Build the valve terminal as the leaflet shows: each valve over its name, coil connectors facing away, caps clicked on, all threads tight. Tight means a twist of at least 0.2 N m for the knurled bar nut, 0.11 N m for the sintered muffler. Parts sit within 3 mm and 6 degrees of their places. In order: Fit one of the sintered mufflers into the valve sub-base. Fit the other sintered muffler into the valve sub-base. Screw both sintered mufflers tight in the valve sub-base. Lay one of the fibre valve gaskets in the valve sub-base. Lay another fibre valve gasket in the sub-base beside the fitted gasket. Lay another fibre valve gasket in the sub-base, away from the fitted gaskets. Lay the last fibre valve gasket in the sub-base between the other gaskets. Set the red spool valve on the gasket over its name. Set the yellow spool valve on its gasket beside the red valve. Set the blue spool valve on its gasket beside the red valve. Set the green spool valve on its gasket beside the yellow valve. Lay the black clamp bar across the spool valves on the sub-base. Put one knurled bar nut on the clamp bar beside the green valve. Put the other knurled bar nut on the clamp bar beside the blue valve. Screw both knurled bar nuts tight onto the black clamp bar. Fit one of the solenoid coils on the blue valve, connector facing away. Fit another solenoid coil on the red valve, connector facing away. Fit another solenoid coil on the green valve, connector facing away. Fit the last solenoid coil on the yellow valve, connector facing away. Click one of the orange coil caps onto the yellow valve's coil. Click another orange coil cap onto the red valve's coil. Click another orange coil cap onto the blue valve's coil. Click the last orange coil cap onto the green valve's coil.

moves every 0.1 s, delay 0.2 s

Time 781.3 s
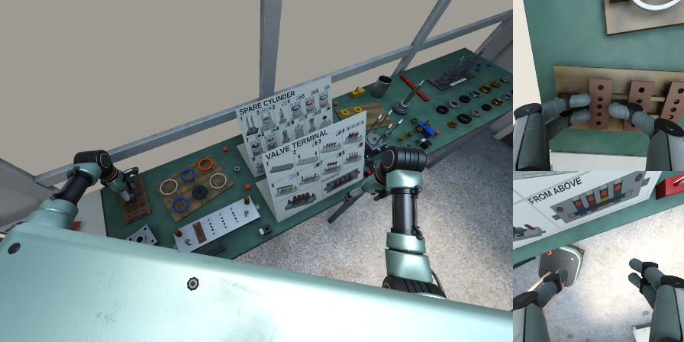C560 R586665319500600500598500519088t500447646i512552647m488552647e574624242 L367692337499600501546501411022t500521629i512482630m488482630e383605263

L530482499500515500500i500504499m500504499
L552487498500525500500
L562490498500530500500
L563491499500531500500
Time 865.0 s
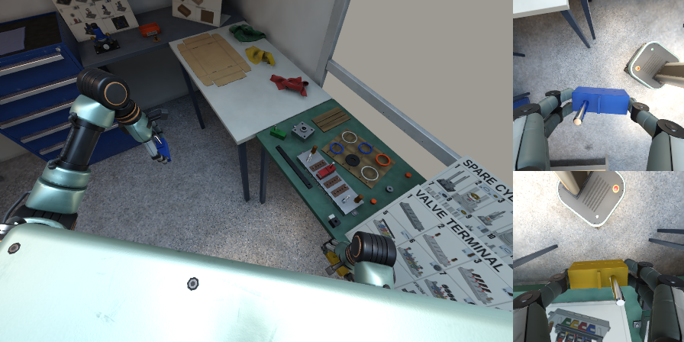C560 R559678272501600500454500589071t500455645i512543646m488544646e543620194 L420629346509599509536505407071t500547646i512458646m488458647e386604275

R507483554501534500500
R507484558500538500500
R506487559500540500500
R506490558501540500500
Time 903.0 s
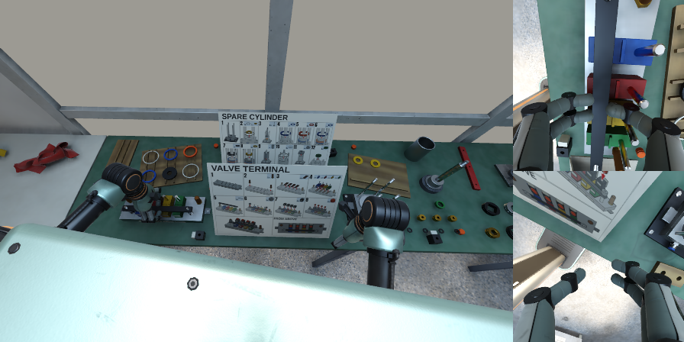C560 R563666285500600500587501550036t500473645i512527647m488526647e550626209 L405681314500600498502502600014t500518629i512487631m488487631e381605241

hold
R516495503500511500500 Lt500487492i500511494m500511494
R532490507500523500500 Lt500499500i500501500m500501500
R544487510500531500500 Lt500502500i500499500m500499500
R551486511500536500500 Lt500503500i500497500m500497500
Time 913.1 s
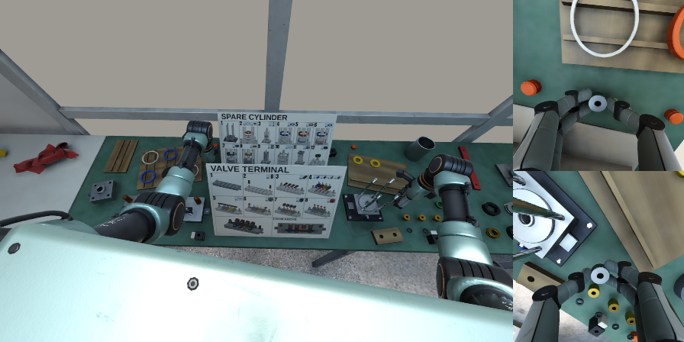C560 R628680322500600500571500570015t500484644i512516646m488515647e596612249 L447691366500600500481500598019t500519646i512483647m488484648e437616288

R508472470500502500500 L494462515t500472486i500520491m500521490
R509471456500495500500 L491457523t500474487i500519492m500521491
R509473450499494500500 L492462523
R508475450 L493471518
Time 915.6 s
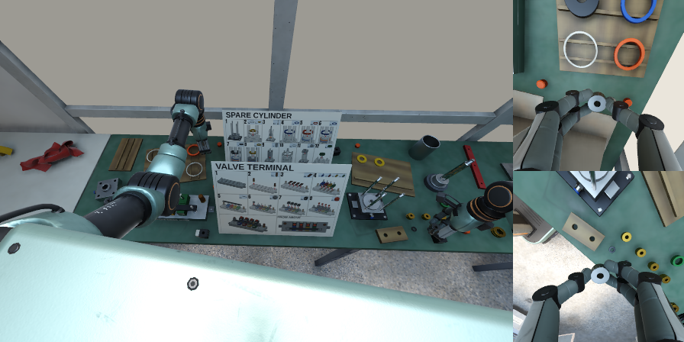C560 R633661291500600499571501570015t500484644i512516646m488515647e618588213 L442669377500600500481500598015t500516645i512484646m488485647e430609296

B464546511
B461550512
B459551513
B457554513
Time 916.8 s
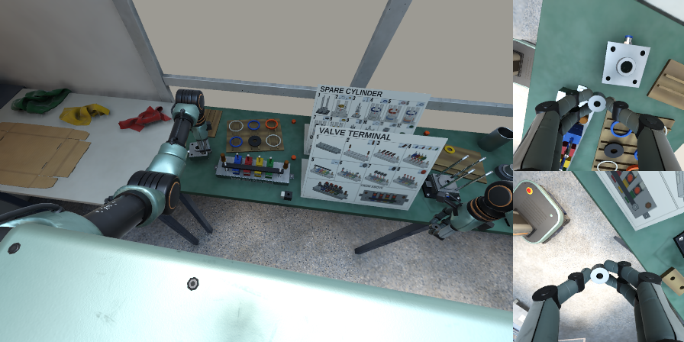C560 R634661292500600499571501570015t500483645i512515646m488515646e619589214 L443669378500600500481500598015t500516645i512484646m488485647e432609297

B479526507
B484520505
B490512503
hold
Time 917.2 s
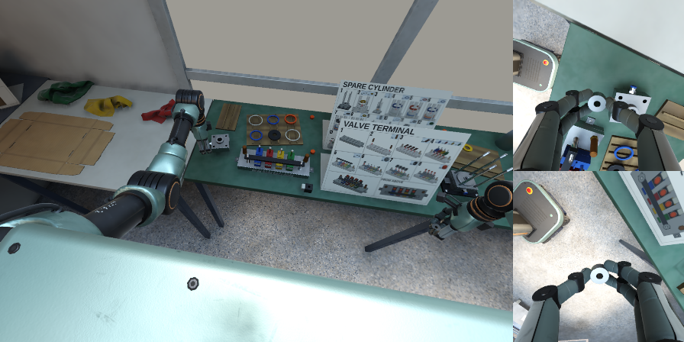C560 R635660292500600499571501570015t500483645i512515646m488515646e621589215 L443670378501600500481500598015t500516645i512484646m488485647e435609298

hold
hold
hold
hold
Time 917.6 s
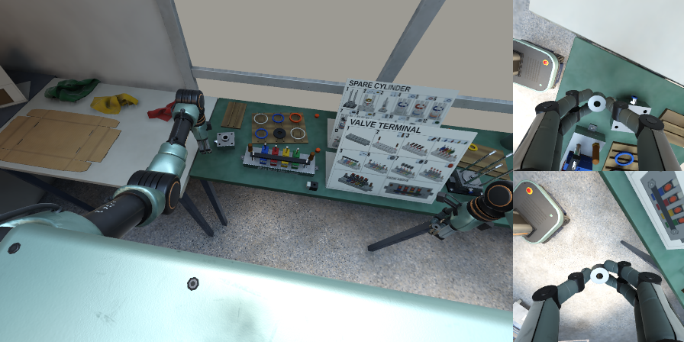C560 R634661292500600499571501570015t500483645i512515646m488515646e622589215 L443669378500600500481500598015t500516645i512484646m488485647e435609299

L497499497500500500500
L497499498
hold
hold
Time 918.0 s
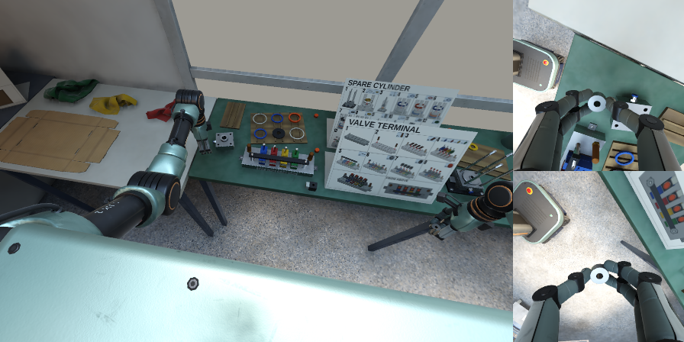C560 R634660292500600499571501571015t500483645i512515646m488515646e622588215 L443669378500600500481500598015t500516645i512484646m488485647e435609298

hold
R485499502500487500500 L506499499500477500500
R468499506500472500500 L512498498500453500500
R456500513500461500500 L515498497500445500500
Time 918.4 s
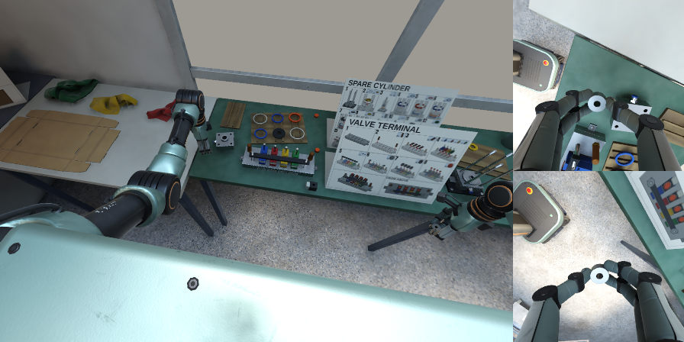C560 R633661292500600499569501572015t500483645i512515646m488515646e620590215 L443669378500600500477500597015t500516645i512484646m488485647e435609298

R449501519500453501500 L515498498500444500500
R450500525500450501500 L515498498500446500500
R453500531500449500500 L514498498500446500500
R454500535500448500500 L515498498500446500500
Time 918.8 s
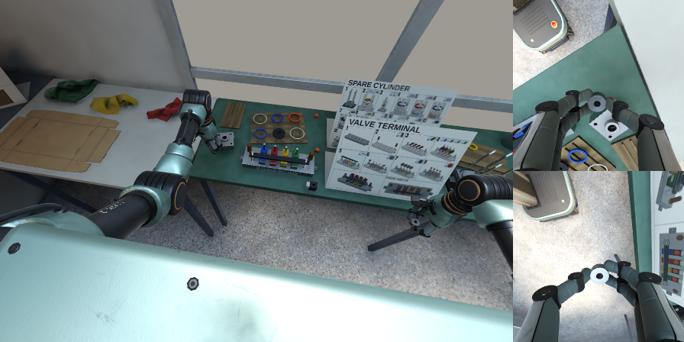C560 R615662299500600499516501599015t500483645i512515646m488515646e607608222 L450669377500600500414500551015t500516645i512484646m488485647e440609298

R456500535500449501500 L514498499500447500500
R457500534500450501500 L514498498500447500500
R458500534500450500500 L514498498500448500500
R457500535500449500500 L515498497500447500500
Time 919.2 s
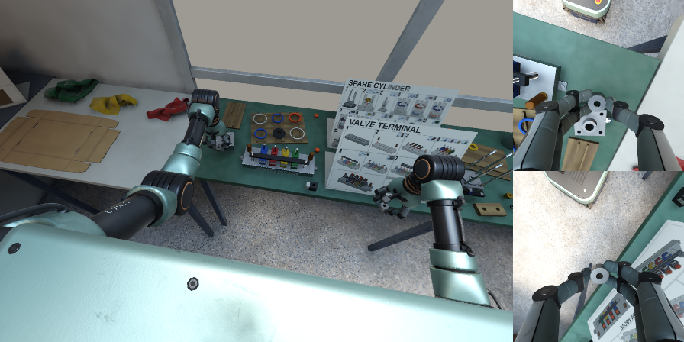C560 R596662314500600499444501583015t500483645i512515646m488515646e583621239 L457669377500600500403500475015t500516645i512484646m488485647e444609298

R457500535500449500500 L516498498500446500500
R457500536500449501500 L515498498500445501500
R456500536500448501500t500524489i500482492m500478490 L516497498500445501500
R456500536501447501500 L516498497500445500500
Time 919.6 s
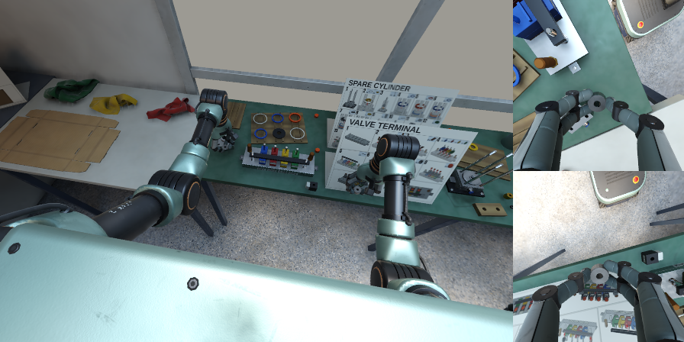C560 R578663329500600498402501522015t500483645i512515646m488515646e562622255 L464668376500600499450499414015t500516645i512484646m488485647e449608298

R456500536501447501500 L516498497501445500500
R459500536501449500500 L515498497501446501500
R462502539501448500500 L516497498500445500500
R467505539500450501500 L516497498500445500500
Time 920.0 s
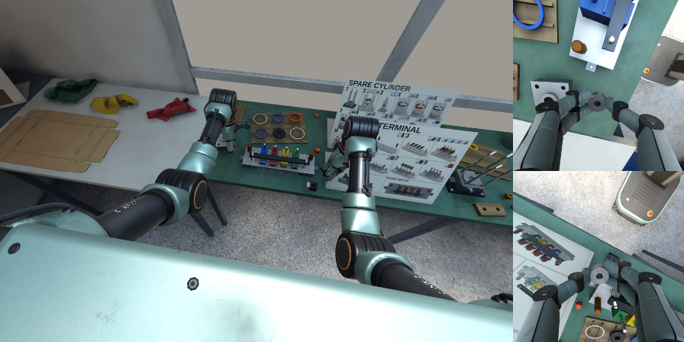C560 R559663345500600498415499447015t500483645i512515646m488515646e548615269 L471668376499600499528500404015t500516645i512484646m488485647e453607298

R476506535500458501500 L516497498501445501500
R486507528501468501500 L516498498501446501500
R493504515501481501500 L516498497500446500500
L516497497500445500500
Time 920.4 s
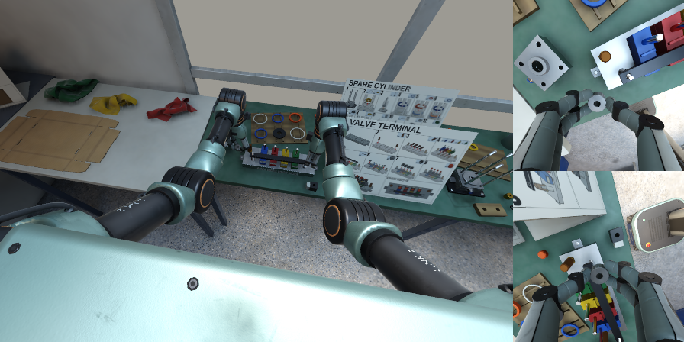C560 R547666362501600498467498406015t500483645i512515646m488515646e545602284 L478668375499600499589501454015t500516645i512484646m488485647e458605298

L515497497501446501500
L515497497501445501500t500476488i500521490
L516498497500446500500
L516498498500445500500
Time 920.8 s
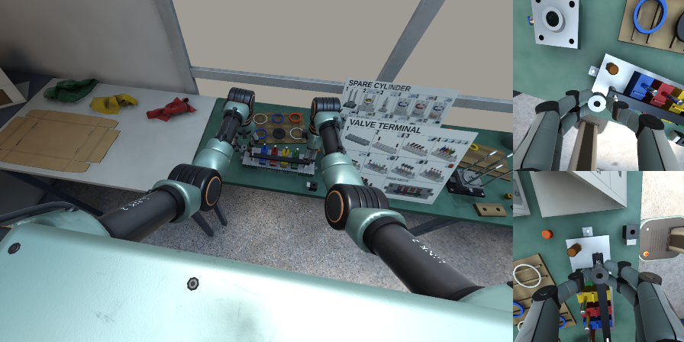C560 R545667364500600499478499403015t500483645i512515646m488515646e545601285 L484667375499600499594501533015t500516645i512484646m488485647e461603299

L511498498501460500500
L505498498501482500500
hold
hold
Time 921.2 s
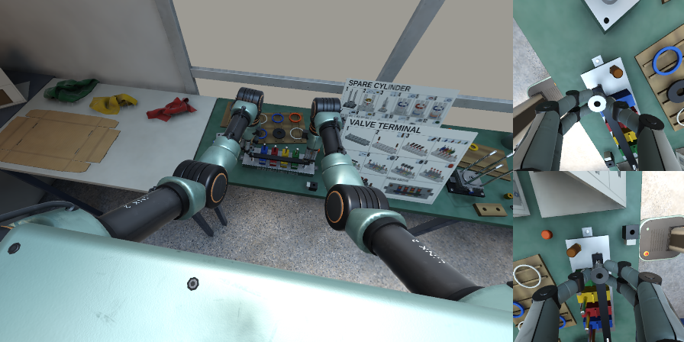C560 R545667364500600499477499403015t500483645i512515646m488515646e545601285 L490667374500600499554501584015t500517645i512484646m488485646e464601299

hold
hold
hold
R501499500
hold
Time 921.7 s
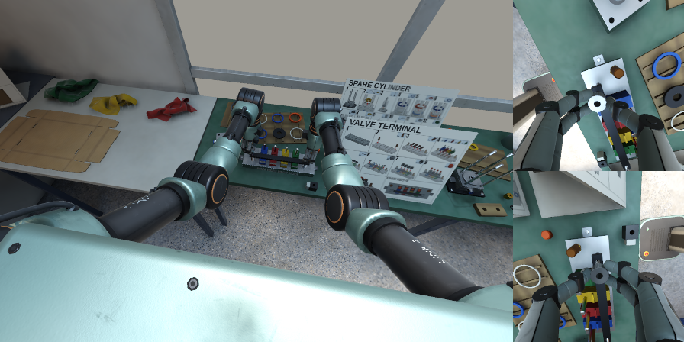C560 R545667364500600499477499403015t500483645i512515646m488515646e545601285 L490667374500600499553501585015t500517645i512484646m488485646e464601299

hold
hold
R500501498501500500500 L501501498
R500503497 L502503498500499500500
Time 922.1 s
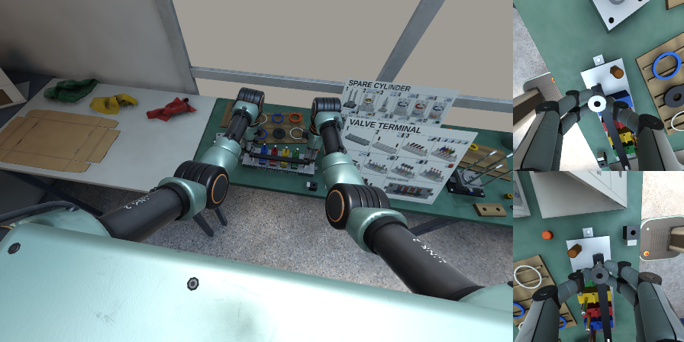C560 R546667365500600499477499403015t500483645i512515646m488515646e545601285 L490667374500600499553501585015t500517645i512484646m488485646e464601299

R501506497501500500500 L502505498
R501508498 L500507498
R500510498 L499510498
R499508499500504500500 L499509499500504500500
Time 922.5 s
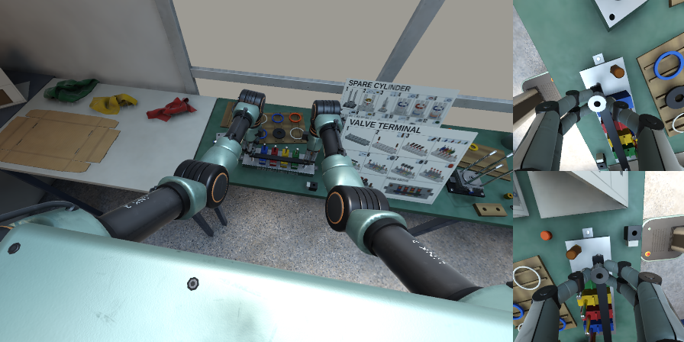C560 R546670364500600500477500403015t500483645i512515646m488515646e545602285 L491670374499600499553501585015t500517645i512484646m488485646e464601300

R500505498500524500500 L500505498500524500500
R500501498500545500500 L500501498501545500500
R500499498500555500500 L499500498501555500500
R500499498500557500500 L499500498500557500500
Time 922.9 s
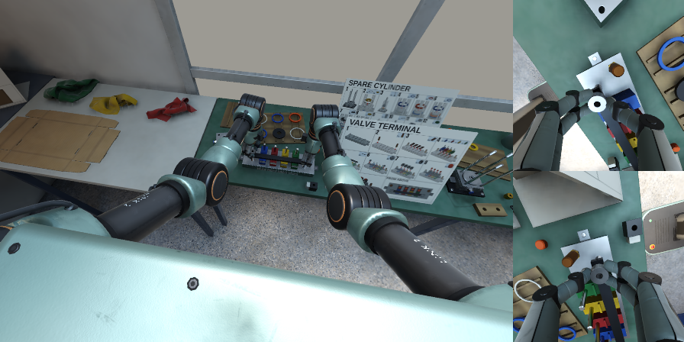C560 R546673365500600500446500416015t500483645i512515646m488515646e546601285 L491672374499600500578501563015t500517645i512485646m488485646e464600300

R500499498500557500500 L500500498499558500500
R500499498500557500500 L500500498500558499500
R500499497500557500500 L499500498500557499500
R500499497500557500500 L499500497500557500500
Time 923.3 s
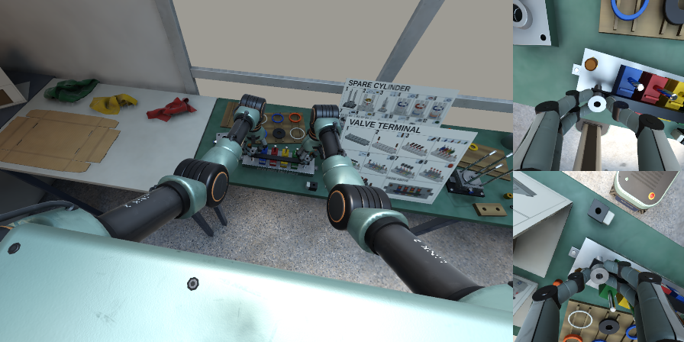C560 R546673365500600500401500485015t500483645i512515646m488515646e546601285 L491673374499600500599501483015t500517645i512485646m488485646e464601300

R500499497500557500500 L499500497500557500500
R500499497500556500500 L499500497499557500500
R499499497500557500500 L499500497499557500500
R499499497500557500500 L499500497500557499500
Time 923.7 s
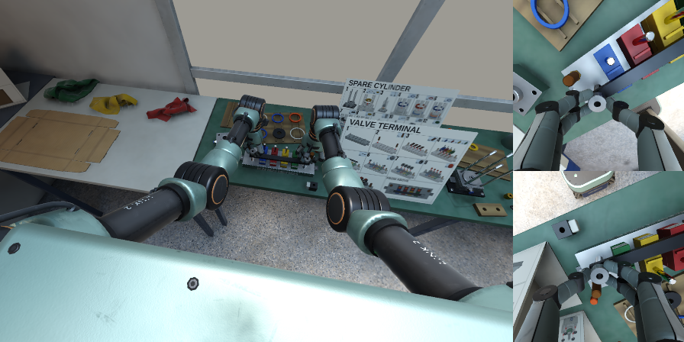C560 R546673364500600500423500564015t500483645i512515646m488515646e546602284 L491673373499600500553500415015t500517645i512485646m488485646e464601299

R499499497500557500500 L499500497500557499500
R498499497500558500500 L498500497499558500500
R498499497500557500500 L498500498499558500500
R498499498500557500500 L498500498500557500500
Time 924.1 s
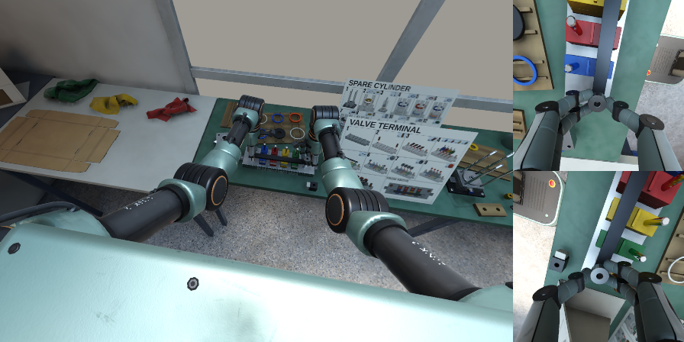C560 R546673364500600500497500600015t500483645i512515646m488515646e545602284 L490673373500600500471500404015t500517645i512484646m488485646e464602299

R498499498500558500500 L498500498500557500500
R498499498500557501500t500524488i500483493 L498500498500557500500
R498499499500557501500 L498500498499558500500
R498499499500558500500 L498500499500558500500
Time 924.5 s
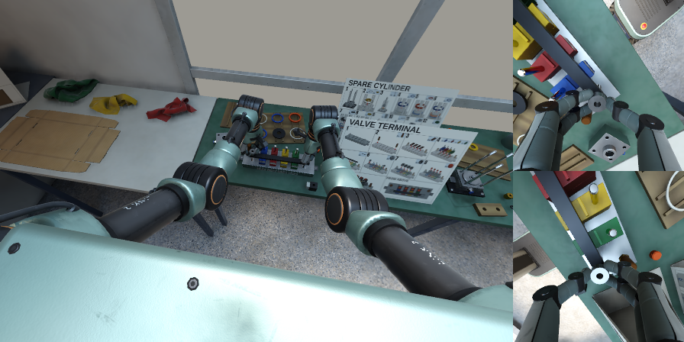C560 R545673364500600500572500569015t500483645i512515646m488515646e545602284 L490673374500600500410500457015t500517645i512484646m488485646e463602299

R498499499500558500500 L499500499500558500500
R498499499500557500500 L499500499500557500500
R499499500500556500500 L499500499500557500500
R499499500500557500500 L499500499500557500500
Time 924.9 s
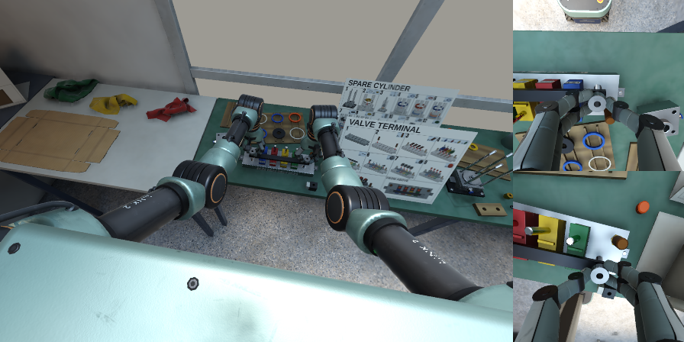C560 R545673365500600500600500490015t500483645i512515646m488515646e545601285 L490673374500600500409500541015t500517645i512484646m488485646e463601300

R499499500501558500500 L499500499500557500500
R499499500501556500500 L499500499500556500500
R500499500500557500500 L500500499500557500500
R500499500500541500500 L500500499500541500500
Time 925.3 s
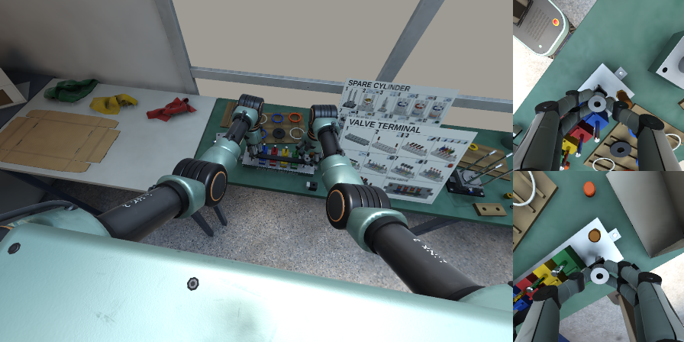C560 R545673365500600500559500419015t500483645i512515646m488515646e545601286 L490673375500600500470500595015t500517645i512485646m488485646e463600301

L499500499500519500500
R499499499501503500500
hold
R499499499500500500500
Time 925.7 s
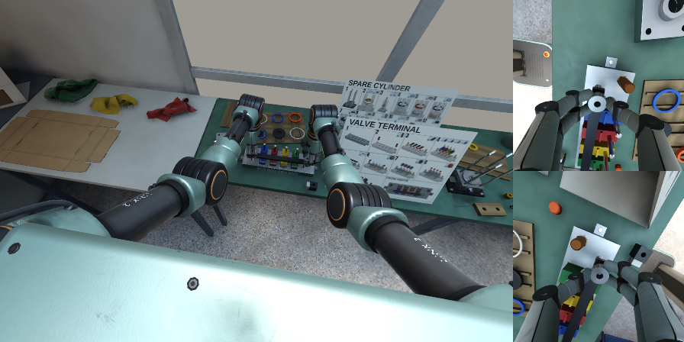C560 R545673365500600500526500404015t500483645i512515646m488515646e546601286 L491673375500600499506501600015t500517645i512485646m488485646e463600301

hold
Rt500522489i500484494m500480491 Lt500478489i500519492m500519492
R499498499t500510496i500493498m500491497 L499499499t500490496i500509497m500509497
R499497499500498500500t500499500i500501500m500501500 L499497499501497500500t500501500i500499500m500499500
R499496499500497500500t500498500i500501500m500502500 L499497499501496500500t500502500i500498500m500498500
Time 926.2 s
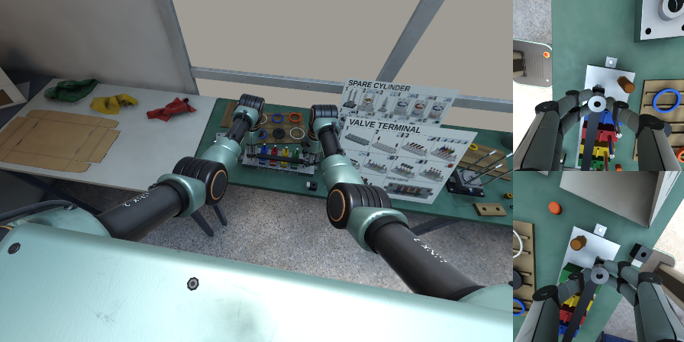C560 R545673365500600500526500404015t500483645i512515646m488515646e546601286 L491673375500600499506501600015t500517645i512484646m488485646e463600301

R499497499500497500500t500497500i500502500m500502500 L499497500500496500500t500502500i500497500m500498500
R499497499500482500500t500497500i500503500m500503500 L498498499500481500500t500503500i500497500m500497500
R498498498501459500500t500495500i500505500m500506500 L498498498500460500500t500505500i500494500m500494499
R499498498501447500500i500505499m500507499 L498498498500447500500m500494499
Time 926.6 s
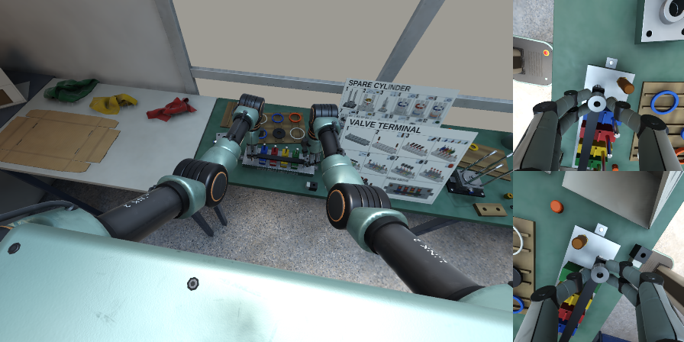C560 R545672365500600500533500406022t500480645i512519647m488518647e546601286 L490672375500600499499501600021t500520645i512481646m488481647e463600300

R499499497500443500500 L499498498500443500500t500503500i500497500
R500499497500444500500i500502500m500502500 L499499497500444501500m500498500
R500500497500443500500 L499499497500443501500t500501500
R500499497500443499500 L500499497501443500500m500501500
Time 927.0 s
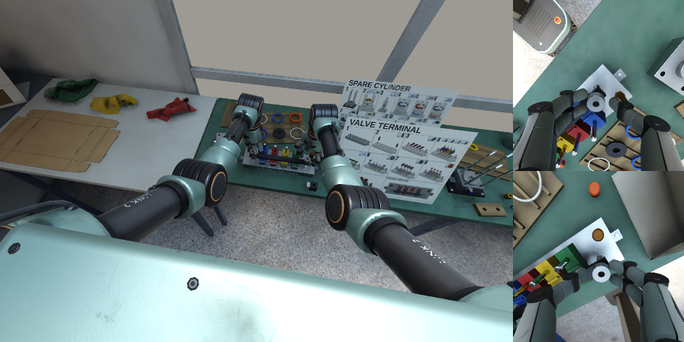C560 R545672365500600500590500456032t500476645i512524646m488525646e545601285 L490672374500600499429500571031t500524645i512476646m488475646e463601300

R500498497500442499500m500499500 L500499497501443500500
R500499497500443500500i500499500 L499499497500443500500
R501499497500444500500 L499498497500443500500
R502499497500444500500 L500499497500443500500
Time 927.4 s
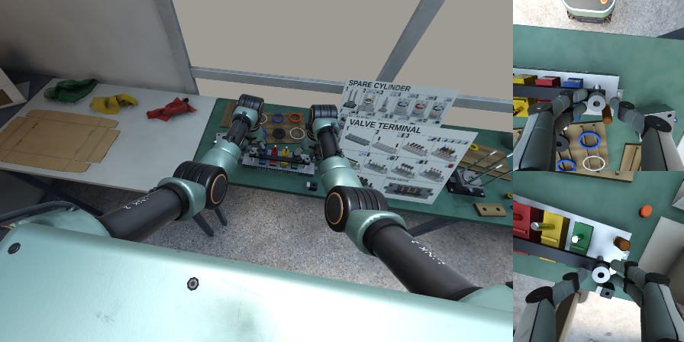C560 R545672364500600500592500538032t500475645i512525646m488524647e545602284 L490672374500600500400500494032t500525645i512476646m488476646e463601299

R501499498500443500500 L501499497500444500500
R501499498500442500500 L501498498500443500500
R501498498500443500500 L501498498500443500500
R501498498500443500500 L501499498501443500500
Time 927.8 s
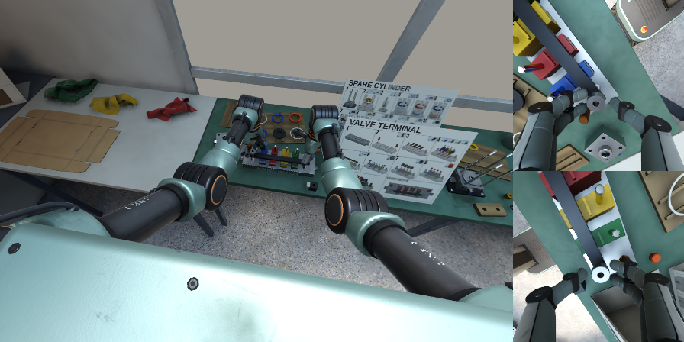C560 R545672364500600500533500594031t500475645i512524646m488524647e545603284 L490672373500600499438499421032t500525645i512476646m488476646e463602299

R501499499500443500500 L501499498501443501500
R501499499500443500500 L501499499500443500500
R501499499500442500500 L501498499500442500500
R501499499500443499500t500502500i500498500m500498500 L500499499500443500500t500498500i500502500m500502500
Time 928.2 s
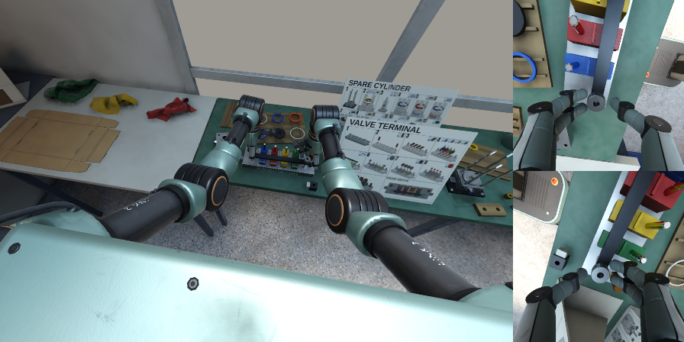C560 R546672364500600500451500587031t500475645i512524646m488524647e546602284 L491672373499600500518500402032t500525645i512476646m488476646e464602299

R500498500500444499500t500504500i500496500m500495500 L500499499500444500500t500495500i500504500m500504500
R500498500500443500500t500504500i500496500 L500499500500442500500
R500498500500443500500t500504500i500496500m500495500 L500499500501442500500t500496500i500504500m500504500
R500499500500442500500t500504500i500496500m500495500 L500499500501443501500t500496500i500504500m500504500
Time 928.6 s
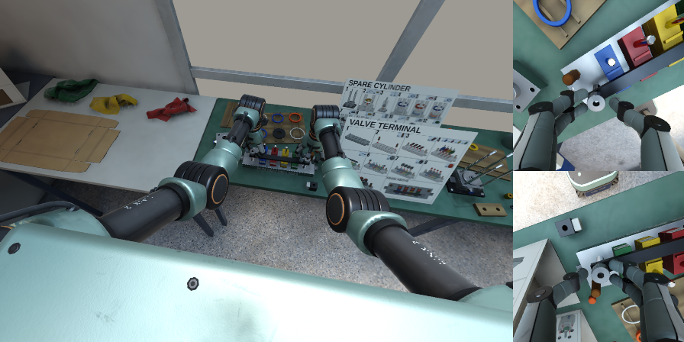C560 R546672364500600500402500522026t500478645i512521646m488521647e546602285 L491672373500600499586500448026t500522645i512479646m488478646e464601300

R499499499500471500500t500504500i500496500m500495500 L500498499500472500500t500496500i500504500m500504500
R500499498500518500500t500504500i500501500m500499500 L500498498500518500500t500496500i500504500m500504500
R500499497500547500500t500508497i500493498m500494498 L499499497500547500500t500496498i500503499m500504499
R500499496500555500500t500518492i500486495m500486494 L499499497500555500500t500486494i500510496m500510496
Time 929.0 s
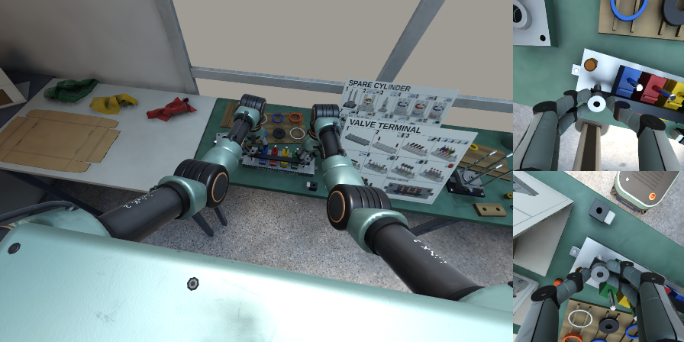C560 R546672365500600500405500469019t500481646i512519647m488517647e546601285 L491672374500600500600500499020t500518646i512482647m488481647e464601300

R499499496500558500500t500524487i500480492m500480491 L499499497500558500500t500477489i500518493m500517493
R499499497500557500500 L498498497500557500500t500476488i500519492m500518492
R498498497501557500500t500524488i500481492m500480492 L498498497500557500500t500476487i500519492m500519492
R498498497501557500500 L498498498500557500500t500476488
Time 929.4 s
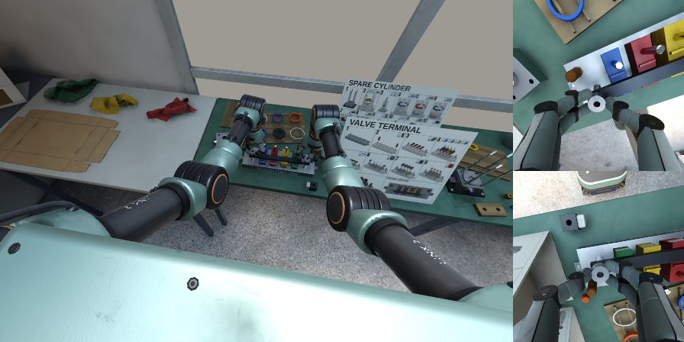C560 R546672364500600500412500548015t500484644i512517646m488516646e546602284 L491672373499600500568500426016t500516645i512484646m488483646e464602298

R498498497500557500500 L498498498499557500500
R497498498500557500500 L498498498499557499500i500520492
R497498498500557500500 L498498499500557499500
R497498498500558500500 L498498499500558500500
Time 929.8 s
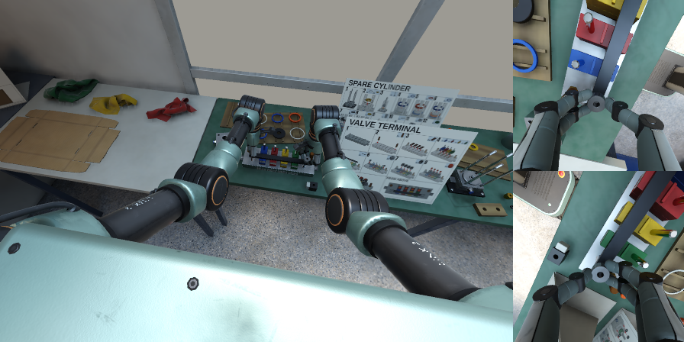C560 R546672364500600500478500598015t500484644i512517646m488516646e545602284 L490673373499600500490499401015t500516644i512483646m488483646e464602299

R497498499500557500500 L498498499500557500500
R498498499500557500500 L498498500500558500500
R498498500501558500500 L498498500500558500500
R498498500501557500500 L499498500500556500500
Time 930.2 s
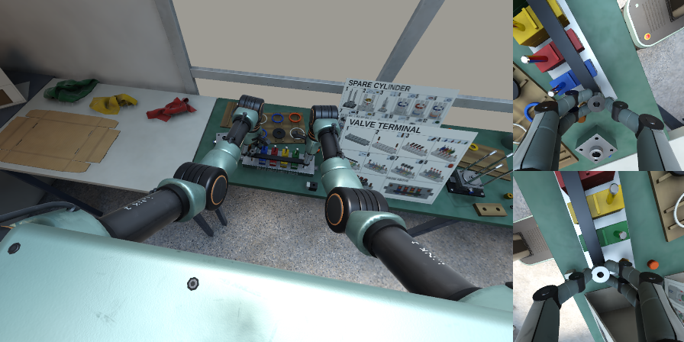C560 R545673364500600500559500581015t500484644i512517646m488516646e545602284 L490673373500600500418500442015t500516644i512484646m488483646e463602299

R498498500501557500500 L499498500500557500500
R499498501500558501500 L499498500500558500500
R499498501500557501500 L500498500500557500500
R500498501500558500500 L500498500500558500500
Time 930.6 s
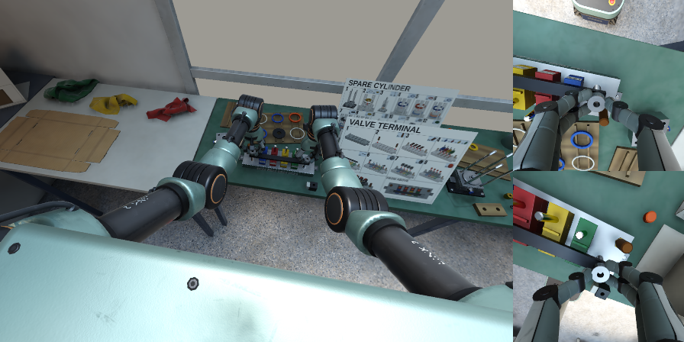C560 R545673364500600500600500510015t500484644i512517646m488516646e545602285 L490673374500600500403500522015t500516644i512483646m488483646e463601300

R500498500501557500500t500522489m500481492 L500498499500558500500t500478489i500519492m500518493
R500498500501557500500t500511496i500491497m500491497 L501498499500557500500t500489496i500509497m500509497
R501498500500557500500t500499500i500500501m500500501 L501498499500557500500t500501500i500500501m500500501
R501498500500545500500t500498500i500501500m500502500 L500498499500545500500t500502500i500498500m500498500
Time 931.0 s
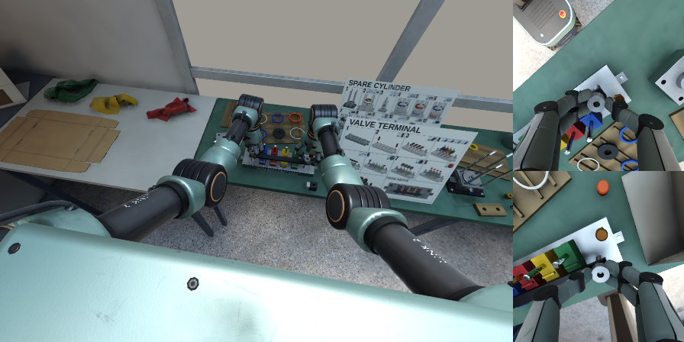C560 R545673365500600500573500432015t500484644i512517646m488516646e545601285 L490673374500600500453500588015t500516644i512483646m488483646e463600300

R500499499500521500500t500497500i500502500m500502500 L500498499500521500500t500502500i500497500m500497500
R500499499500506500500t500497499i500503499m500503499 Lt500503499i500497499m500497499
Rt500495500i500505499m500505499 L499499498t500505500i500496500m500495500
Rt500495501i500506500m500505500 Lt500505500i500496500
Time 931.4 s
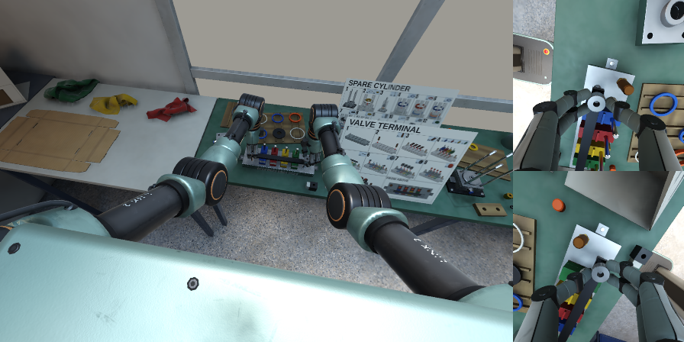C560 R545673365500600500530500405021t500481645i512519647m488519647e546600286 L491672375500600500502500600021t500519645i512480647m488480646e464600301

Ri500503500 Lt500504501
Ri500501501
Rt500499500
R500499497t500499500 L500498497t500501500
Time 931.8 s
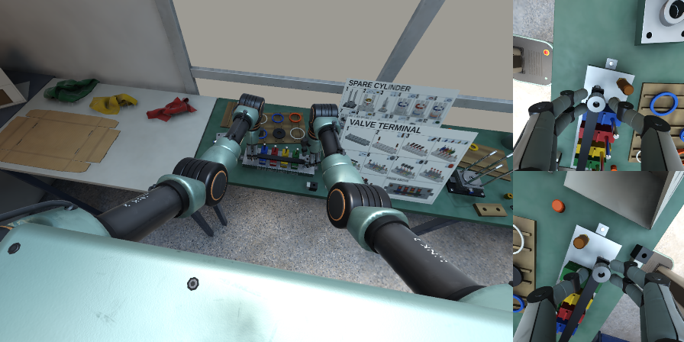C560 R545672365500600500530500405031t500476645i512524646m488524647e546600286 L490672375500600500502500600031t500524645i512476647m488476646e464600300

hold
R500498497
hold
hold
